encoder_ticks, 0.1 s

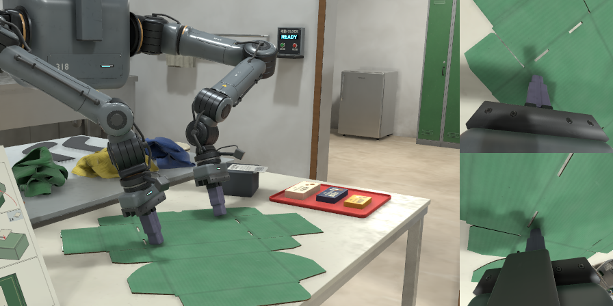R joints 88 23 -119 88 -43 -4 -42, 536 -72 18, 17 25 -95, -30 93 19, 0. L joints 79 39 -110 111 -59 -37 -5, 463 176 19, 36 1 -93, 31 -95 11, 0. Torso joints 399. Base. Camera 1584 -776 465, -74 65 -19, 65 76 3
3046,2315,691,3053,1564,2004,1566,0,2950,2494,797,3312,1372,1628,1995,0,399,0,0,2048

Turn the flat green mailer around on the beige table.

3050,2300,672,3012,1584,2064,1462,0,2941,2442,787,3346,1289,1598,2212,0,396,0,0,2048
